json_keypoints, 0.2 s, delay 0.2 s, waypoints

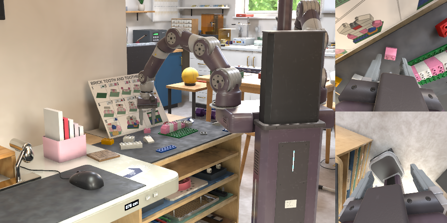R 313 -231 856, -1 0 -100, -33 -95 0, 94. L 411 475 782, 0 0 -100, 0 -100 0, 48. Base. Camera -1666 717 1319, 96 -16 -23, -16 -99 0
{"right": {"points": [313.8, -231.3, 976.2, 331.8, -177.5, 856.1, 294.6, -285.3, 856.4]}, "left": {"points": [410.6, 475.3, 901.8, 410.6, 441.4, 781.8, 410.7, 509.2, 781.8]}, "base": [0.0, 0.0, 0.000]}

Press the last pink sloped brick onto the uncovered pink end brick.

{"right": {"points": [313.0, -232.4, 976.4, 330.9, -178.4, 856.4, 293.8, -286.2, 856.5]}, "left": {"points": [411.9, 476.7, 899.8, 413.5, 443.5, 779.6, 411.9, 511.2, 780.0]}}
